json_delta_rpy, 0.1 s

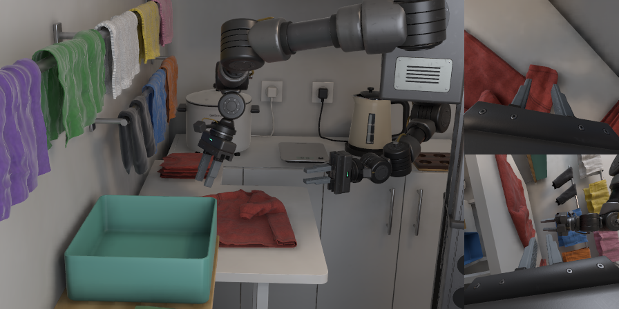R 300 -37 80, 83 56 0, 0 0 100, 20. L 564 72 82, 29 24 -93, 69 -73 2, 40. Base. Camera 136 1589 645, 22 -93 -30, -97 -23 1

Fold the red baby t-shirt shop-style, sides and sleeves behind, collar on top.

{"left": {"position": {"x": -13.7, "y": 4.9, "z": 0.3}, "rotation": {"roll": -2.2, "pitch": 1.8, "yaw": 2.1}, "grip": 0.40}}
